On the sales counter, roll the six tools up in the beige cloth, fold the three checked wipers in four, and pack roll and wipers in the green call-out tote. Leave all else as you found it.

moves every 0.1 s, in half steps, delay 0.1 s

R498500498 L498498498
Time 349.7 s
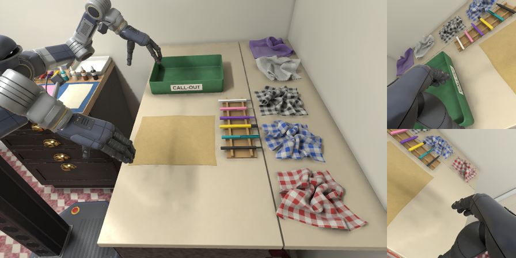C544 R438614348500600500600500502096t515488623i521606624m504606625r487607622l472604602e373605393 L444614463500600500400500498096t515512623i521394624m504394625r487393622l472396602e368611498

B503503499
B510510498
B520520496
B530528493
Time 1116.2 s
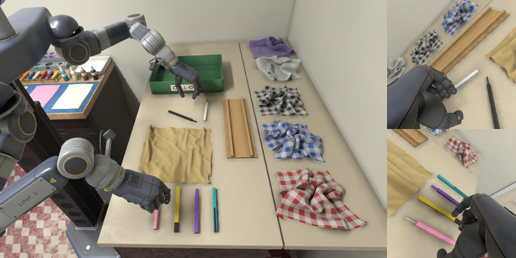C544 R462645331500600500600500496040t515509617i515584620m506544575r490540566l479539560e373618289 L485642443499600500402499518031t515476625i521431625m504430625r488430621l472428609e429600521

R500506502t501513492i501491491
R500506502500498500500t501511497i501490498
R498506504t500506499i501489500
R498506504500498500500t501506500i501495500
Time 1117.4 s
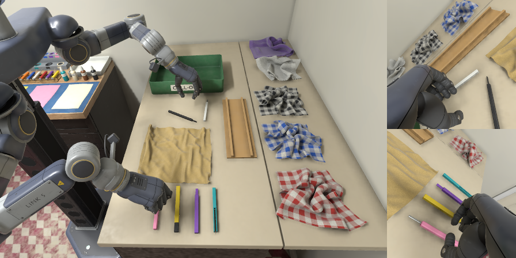C544 R463650332500600500600500499008t517530605i518562606m506544573r490540566l479539559e374620290 L485642443499600500402499518031t515476625i521431625m504430625r488430621l472428609e429600521

R498502502t500499501m500500501
R498500502
hold
R498500500
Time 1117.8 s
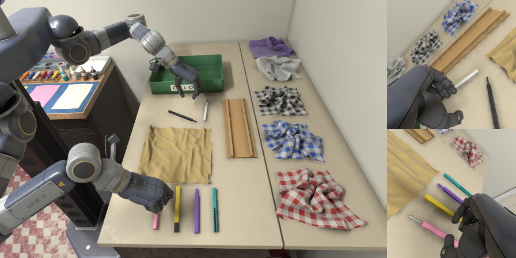C544 R463651333500600500600500500011t517529606i517566608m506544574r490540566l478539560e374621290 L485642443499600500402499518031t515476625i521431625m504430625r488430621l472428609e429600521

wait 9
R498502502
R498506502
R498510500
R498514500e498504502
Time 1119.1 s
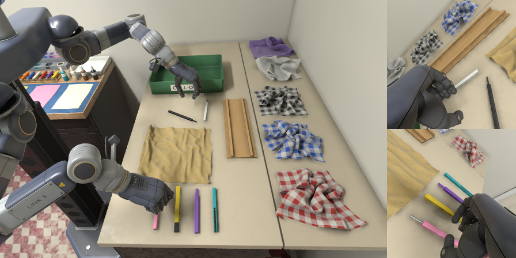C544 R463652333500600500600500500011t517529606i517566608m506544574r490540566l478539560e374621290 L485642443499600500402499518031t515476625i521431625m504430625r488430621l472428609e429600521

R498520500e494506502
R498522500
R498524500
R500524500
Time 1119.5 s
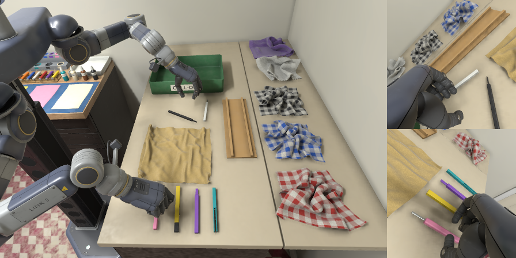C544 R463656332500600500600500500011t517529606i517566608m506544574r490540566l478539560e372623291 L485642443499600500402499518031t515476625i521431625m504430625r488430621l472428609e429600521

R500520500502500498500
R498516500
R498510500500500500500
R498506502
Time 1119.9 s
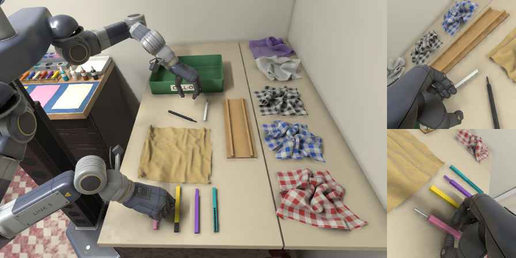C544 R463661332500600501600500500011t517529606i517566608m506544574r490540566l478539560e370626292 L485642443499600500402499518031t515476625i521431625m504430625r488430621l472428609e429600521

hold
hold
hold
hold
R498500500
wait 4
Rt500505500i500495500
hold
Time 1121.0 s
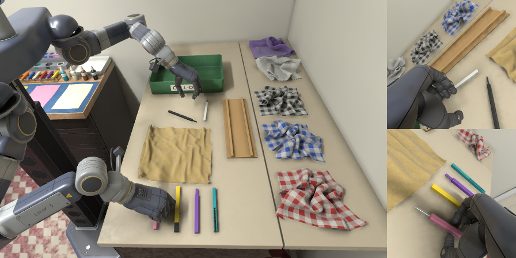C544 R463662332500600500600500500011t517529606i517566608m506544574r490540566l478539560e370627292 L485642443499600500402499518031t515476625i521431625m504430625r488430621l472428609e429600521

Ri501495500
Ri501495500
Ri501495500
Rt500501500i500495500
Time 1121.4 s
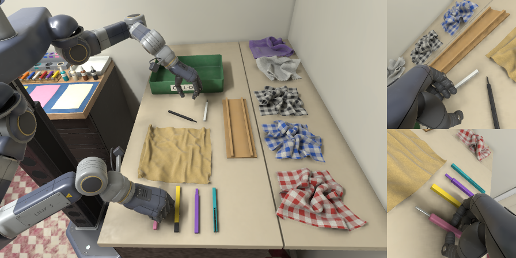C544 R463662332500600500600500500004t517534606i518560608m506544574r490540566l478539560e370627292 L485642443499600500402499518031t515476625i521431625m504430625r488430621l472428609e429600521

Rt500502500i500495500
Rt500500499i500498499
Rt501502498i501497497m500500498r500500498l501500498
Rt501505497i501495496m500500497r500500497
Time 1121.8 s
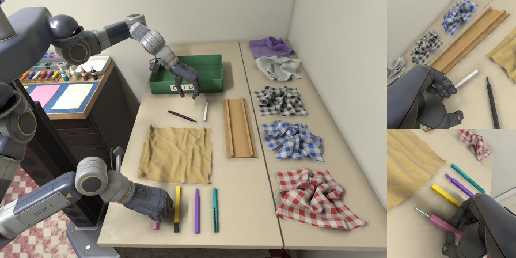C544 R463662332500600500600500500002t517534607i518557609m506544574r490540566l478539560e370627292 L485642443499600500402499518031t515476625i521431625m504430625r488430621l472428609e429600521

Rm500500497l501500497
Rt500506498i501494498m500500497r500500497l501500497
Ri501494497m500500497r500500497
Rm500500497l501500498
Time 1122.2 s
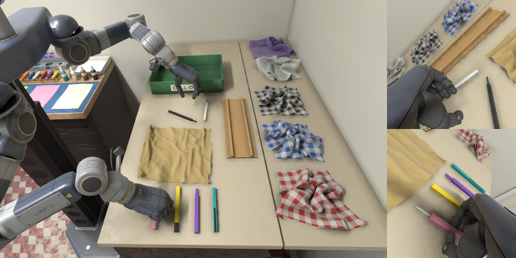C544 R463662332500600500600500500001t518534606i519556608m507544570r490540562l479539556e370627292 L485642443499600500402499518031t515476625i521431625m504430625r488430621l472428609e429600521

Rm500500497r500500497l500500498
R498500500
Rm500500497r500501497l500500498
hold
Rm500500497r500501498l500501498
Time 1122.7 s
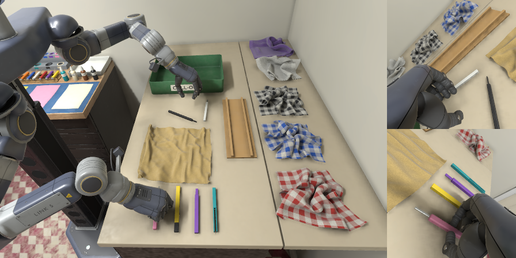C544 R463662332500600500600500500001t517534606i519556608m507544566r490540559l479539553e370627292 L485642443499600500402499518031t515476625i521431625m504430625r488430621l472428609e429600521

hold
hold
R498496500t501509496i502491495m500501499r499501499l500501499
R498494502m500501499
R498492502t501510496i502490495l500501499
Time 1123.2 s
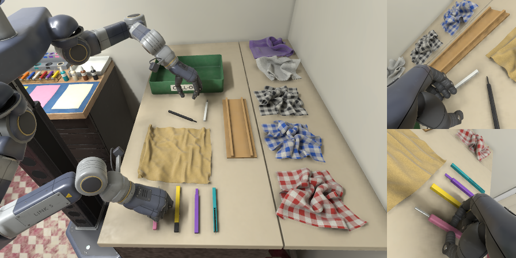C544 R463662332500600500600500500001t517534606i519556608m507544564r490541557l478541551e370627292 L485642443499600500402499518031t515476625i521431625m504430625r488430621l472428609e429600521

R498488502r500502499
R498484502
R498482502
R498484500
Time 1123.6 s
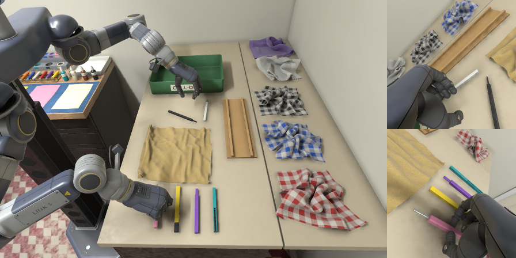C544 R463659332500600500600500500001t517535606i519556609m507545563r490543556l478541551e371626292 L485642443499600500402499518031t515476625i521431625m504430625r488430621l472428609e429600521

R498486500
R498490500
R498492502
hold
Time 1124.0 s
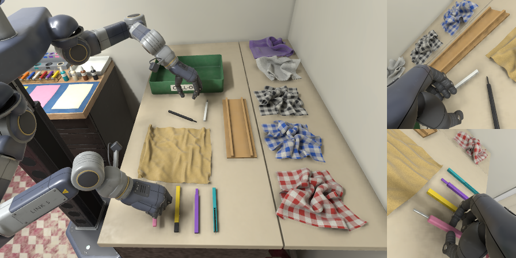C544 R463657332500600500600500500001t517535606i519556609m507545563r490543556l478541551e372624291 L485642443499600500402499518031t515476625i521431625m504430625r488430621l472428609e429600521

hold
hold
R500498506
R502494512500502500500
R503490520
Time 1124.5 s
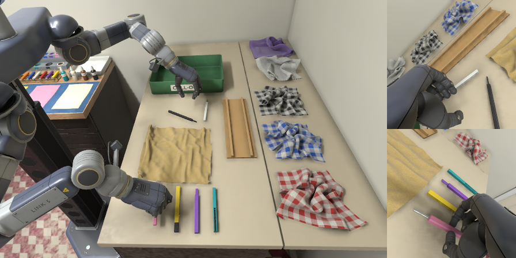C544 R463656333500600500600500500001t517535606i519556609m507545563r490543556l478541551e372624291 L485642443499600500402499518031t515476625i521431625m504430625r488430621l472428609e429600521

R505488528498504500500
R509486538
R510486546500504500500e554488500
R512488555500506500500
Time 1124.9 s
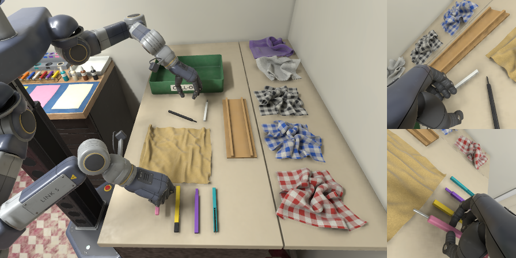C544 R465654340500600500600500497001t517535606i519556609m507545563r490543556l478541551e379623291 L485642443499600500402499518031t515476625i521431625m504430625r488430621l472428609e429600521

R516492559500508500500
R519496565500508500500
R519498569500508500500
R519500571500508498500e585490531
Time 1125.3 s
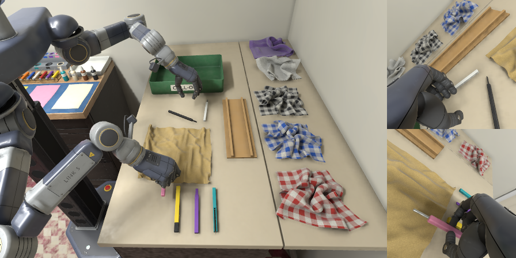C544 R469653354500600500600500491001t517535606i519556609m507545563r490543556l478541551e395622294 L485642443499600500402499518031t515476625i521431625m504430625r488430621l472428609e429600521

R521502571500508498500
R521502569500508500500
R519502569500508500500
R516504561500508500500
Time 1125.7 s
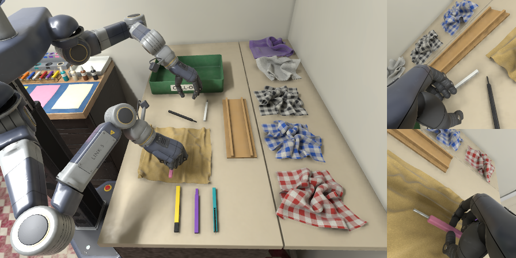C544 R475653371500600500599500484001t517535606i519556609m507545563r490543556l478541551e417621305 L485642444499600500402499518031t515476625i521431625m504430625r488430621l472428609e429600521

R512508551500506500500
R509512538e533498531
R503514528500502500500
R501512518
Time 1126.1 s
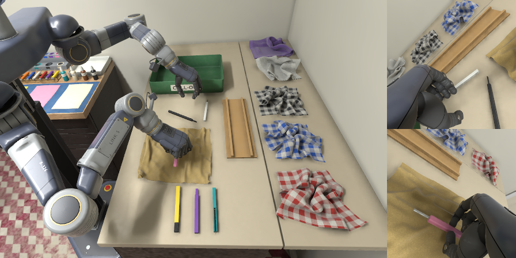C544 R477656380500600500598500481001t517535606i519556609m507545563r490543556l478541551e426621313 L485642444499600500402499518031t515476625i521431625m504430625r488430621l472428609e429600521

R498512512
R498510508
R498506504
hold
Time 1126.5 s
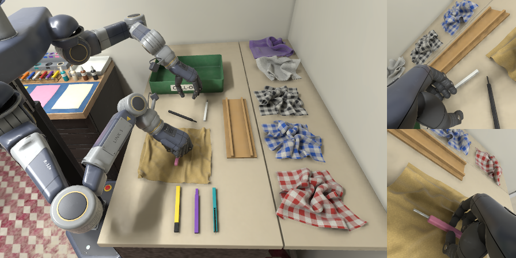C544 R477658382500600500598500481001t517535606i519556609m507545563r490543556l478541551e426622314 L485642444499600500402499518031t515476625i521431625m504430625r488430621l472428609e429600521

hold
R498498500
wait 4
R500500498
hold
R498498498
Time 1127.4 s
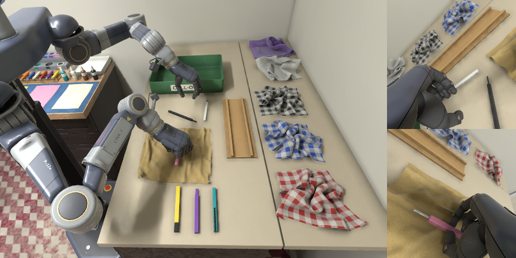C544 R478658382500600500598500481001t517535606i519556609m507545563r490543556l478541551e426622314 L485642444499600500402499518031t515476625i521431625m504430625r488430621l472428609e429600521

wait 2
R498500500
R498504500
R496506500
R496506500
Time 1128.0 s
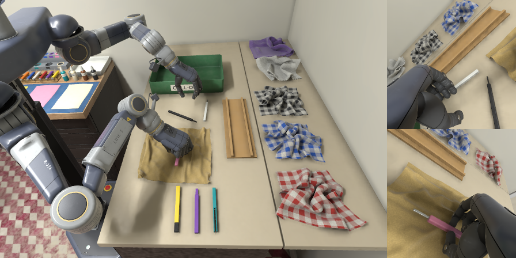C544 R478659382500600500598500481001t517535606i519556609m507545563r490543556l478541551e426623314 L485642444499600500402499518031t515476625i521431625m504430625r488430621l472428609e429600521

R496508502
R498508502
R498504500
R498502500t503509496i502490493
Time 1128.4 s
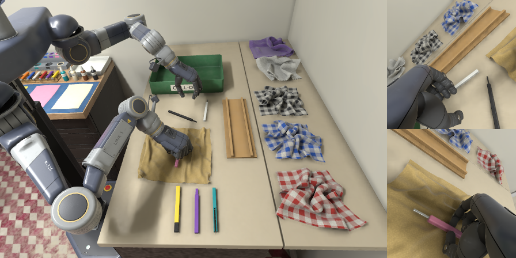C544 R477661382500600500598500481001t517535606i519556609m507545563r490543556l478541551e426624314 L485642444499600500402499518031t515476625i521431625m504430625r488430621l472428609e429600521

hold
hold
Rt500510495i498490494
hold
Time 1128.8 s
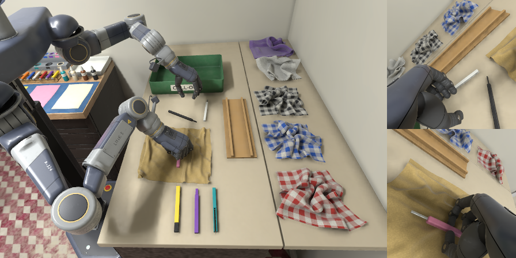C544 R477661382500600500598500481000t519535607i523556608m507545563r490543556l478541551e426624314 L485642444499600500402499518031t515476625i521431625m504430625r488430621l472428609e429600521

hold
Rt501506497i502493496
Rt501501499i502498499
Rt500499500i501501500
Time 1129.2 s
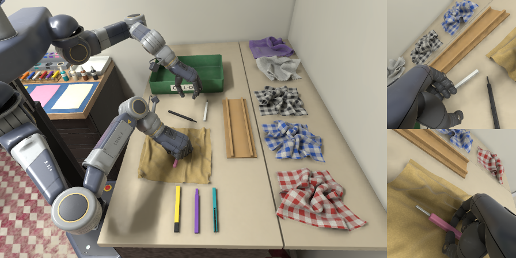C544 R477661382500600500598500481001t518534607i519556609m507545563r490543556l478541551e426624314 L485642444499600500402499518031t515476625i521431625m504430625r488430621l472428609e429600521

Rt500497501i501503500
Rt500496500i501504500
Rt500495499i500507499m500500502r500499501l500499501
Rt500497499i499505499m500499506r500499502l501498503
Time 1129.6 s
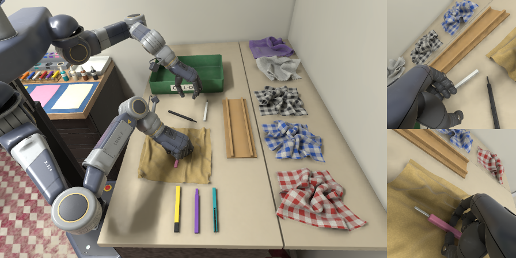C544 R477661382500600500598500481006t518531607i520559609m507545563r490543556l478541551e426624314 L485642444499600500402499518031t515476625i521431625m504430625r488430621l472428609e429600521

Rt499500500i498503499r500498506l501498505
Ri498501500m500500506r500499504
Rm500500506r500497504
Rt500501500i499500500r500498504l500501503
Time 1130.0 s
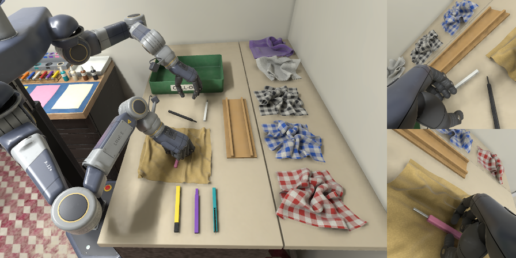C544 R477661382500600500598500481009t517530607i519563608m507544569r490541561l479539555e426624314 L485642444499600500402499518031t515476625i521431625m504430625r488430621l472428609e429600521

Rl500500504
Rl500500503
Rr500501501
Rr500501501
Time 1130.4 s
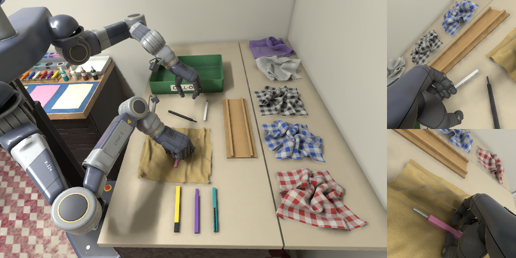C544 R477661382500600500598500481008t517530607i518564608m507544574r490539565l478539559e426624314 L485642444499600500402499518031t515476625i521431625m504430625r488430621l472428609e429600521

Rr500501501
hold
R498498500t500497500i500503500
R498494500
R498490500
R498484498
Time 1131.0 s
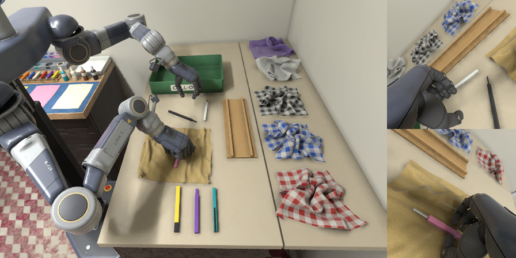C544 R477660382500600500598500481012t517528606i518566608m507544574r490540566l478539559e426624314 L485642444499600500402499518031t515476625i521431625m504430625r488430621l472428609e429600521

R498478492
R497478480500498500500e491484482
R497478464500496500500
R498482444500492500500
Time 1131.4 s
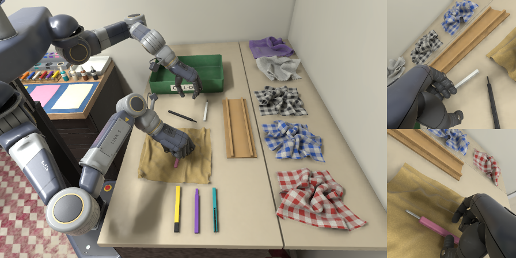C544 R477655378500600500598500482013t517528607i518567608m507544574r490540566l478539559e424621310 L485642444499600500402499518031t515476625i521431625m504430625r488430621l472428609e429600521

R499486430500490500500
R497490418500490500500e430496445
R497492412500488500500e422496447
R497492412500488500500e422500457
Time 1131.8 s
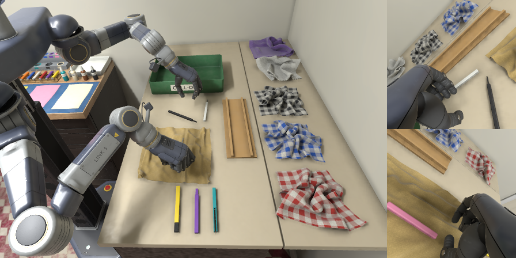C544 R477653360500600499600500491013t517528607i518567608m507544574r490540566l478539559e408620299 L485642443499600500402499518031t515476625i521431625m504430625r488430621l472428609e429600521

R499492414500490500500e425500465
R499496422500492500500e435500473
R499500430500492498500e443502482
R498504440e454504488
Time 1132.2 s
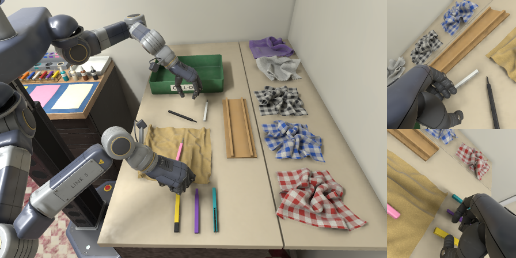C544 R478652344500600500600500497013t517528607i518567608m507544574r490540566l478539559e396620293 L485642443499600500402499518031t515476625i521431625m504430625r488430621l472428609e429600521

R498508452500498500500e466504493
R497510466
R499508476
R499506486
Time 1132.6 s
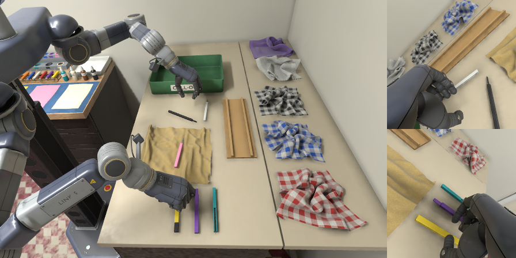C544 R478654335500600500600500499013t517528607i518567608m507544574r490540566l478539559e388621291 L485642443499600500402499518031t515476625i521431625m504430625r488430621l472428609e429600521

R498504492
hold
hold
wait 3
R498498502
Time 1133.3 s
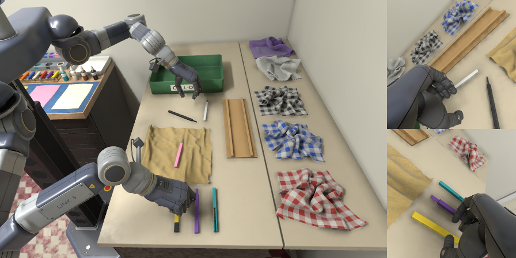C544 R478655333500600500600500499013t517528607i518567608m507544574r490540566l478539559e386622291 L485642443499600500402499518031t515476625i521431625m504430625r488430621l472428609e429600521

hold
R498498502
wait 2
R498500502
R498504500
R498508500
R498512500
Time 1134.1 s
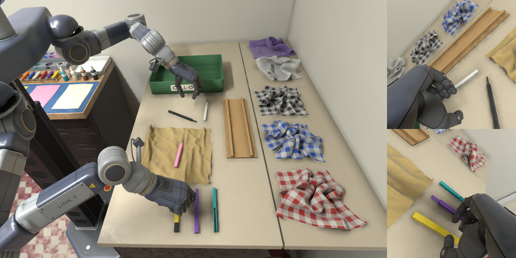C544 R478656333500600500600500499013t517528607i518567608m507544574r490540566l478539559e386622292 L485642443499600500402499518031t515476625i521431625m504430625r488430621l472428609e429600521

R498516502500498500500
R498518500
R498516500
R498514502
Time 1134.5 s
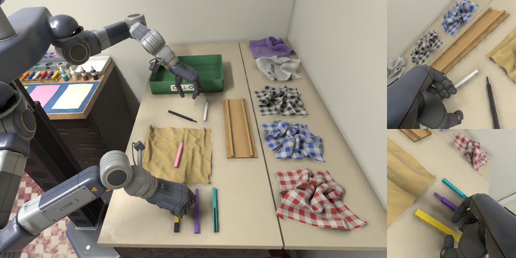C544 R478659333500600500600500500013t517528607i518567608m507544574r490540566l478539559e386624292 L485642443499600500402499518031t515476625i521431625m504430625r488430621l472428609e429600521

R498510502
R498506500
hold
hold
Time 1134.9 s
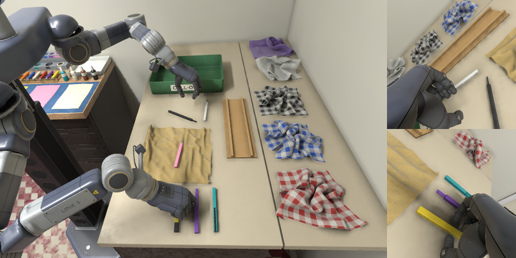C544 R478662333500600500600500500013t517528607i518567608m507544574r490540566l478539559e385626293 L485642443499600500402499518031t515476625i521431625m504430625r488430621l472428609e429600521

hold
hold
hold
R498500502
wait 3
Rt500505500i500495500
hold
Ri500495500
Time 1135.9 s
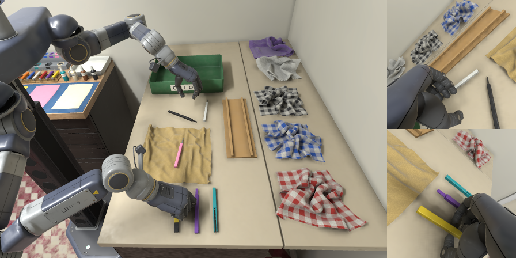C544 R478662333500600500600500500010t517530607i518565608m507544574r490540566l478539559e385626293 L485642443499600500402499518031t515476625i521431625m504430625r488430621l472428609e429600521

Ri500495500
Rt500501500i501495500
Rt500501500i501495500
Rt500502500i501495500
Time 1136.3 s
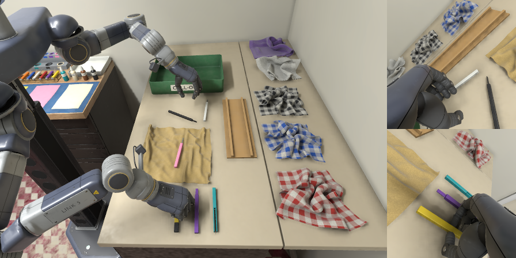C544 R478662333500600500600500500003t517533607i518559608m507544574r490540566l478539559e385626293 L485642443499600500402499518031t515476625i521431625m504430625r488430621l472428609e429600521

R498500500t500500499i500499499
Rt500502498i500497498m500500499r500500499l501500499
Rt501505497i501496497m500500497r500500497l501500497
Ri501495497
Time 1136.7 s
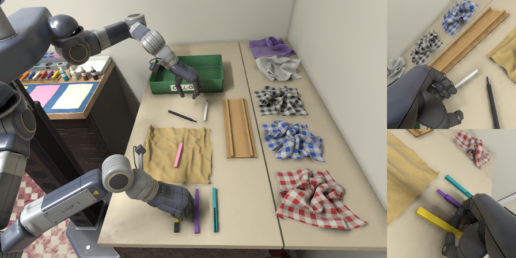C544 R478662333500600500600500500002t517533606i518557608m507544573r490540565l479539559e385626293 L485642443499600500402499518031t515476625i521431625m504430625r488430621l472428609e429600521

Rt501506498i501494497m500500497r500500497
R498500500i501493497m500500497r500500497l501500498
Rm500500497l501501498
Rm500500497r500500497l500500498
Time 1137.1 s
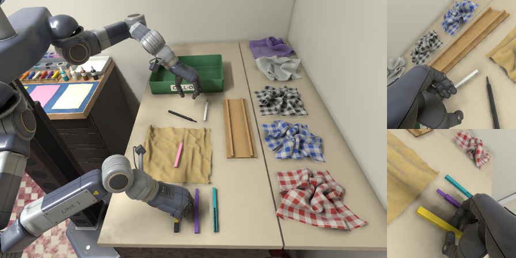C544 R478662333500600500600500500002t518534606i519557608m507544569r490540561l479539556e385626293 L485642443499600500402499518031t515476625i521431625m504430625r488430621l472428609e429600521

Rm500500497r500500497l500500498
hold
Rm500500497r500501498l500501498
hold
hold
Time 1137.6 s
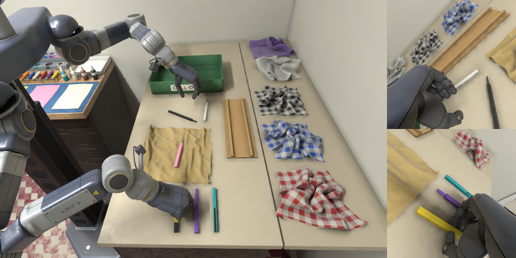C544 R478662333500600500600500500002t518534606i519557608m507544565r491540558l479540553e385626293 L485642443499600500402499518031t515476625i521431625m504430625r488430621l472428609e429600521

Rm500501498r499501499l500501499
hold
hold
R498500502r500501499l500501499
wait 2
R498498500t501508496i502491495r500501500
R498494500t501509496
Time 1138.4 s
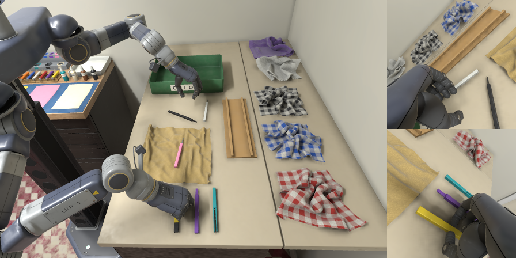C544 R478662333500600500600500500002t518534606i519557608m507545563r490542556l478542551e385626293 L485642443499600500402499518031t515476625i521431625m504430625r488430621l472428609e429600521

R498490500i502490495
R498488502502500500500
R498484502
R498482500
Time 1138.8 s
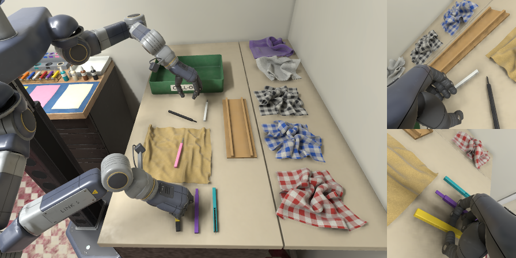C544 R478660333500600501600500500002t518534606i521556608m507545563r490543556l478542551e385625293 L485642443499600500402499518031t515476625i521431625m504430625r488430621l472428609e429600521

R498484502
R498486502
R498490500
R498492500
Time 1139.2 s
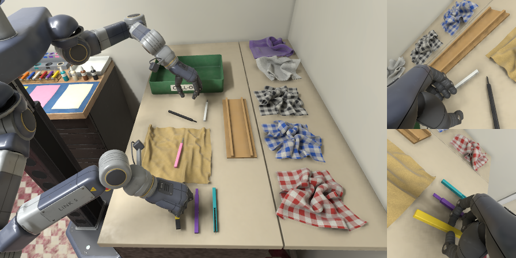C544 R478657333500600501600500500001t518534606i522556608m507545563r490543556l478542551e386624292 L485642443499600500402499518031t515476625i521431625m504430625r488430621l472428609e429600521

hold
hold
hold
R500498506500502500500t502510496i499491494
R499496514
